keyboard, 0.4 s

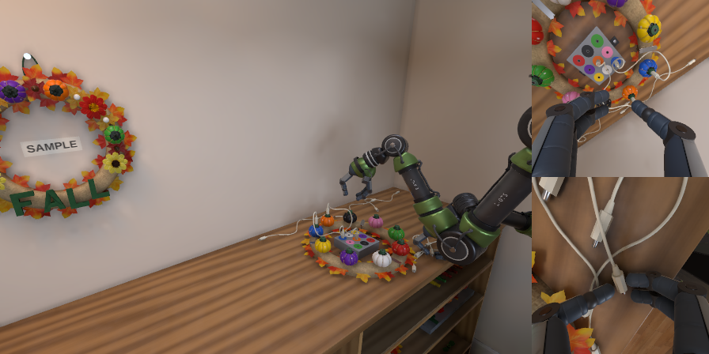R 608 632 904, -3 100 2, 87 3 -49, 16, tips 0 -16 127, 12 15 129, -12 19 129. L 316 397 975, -17 95 28, -96 -22 19, 30, tips 0 24 145, 12 -23 146, -12 -23 147. Base. Camera 630, -1 31 95, 100 3 0

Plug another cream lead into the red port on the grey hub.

R> z8 thumb 0 -10 6 index 0 8 3 middle 0 3 2
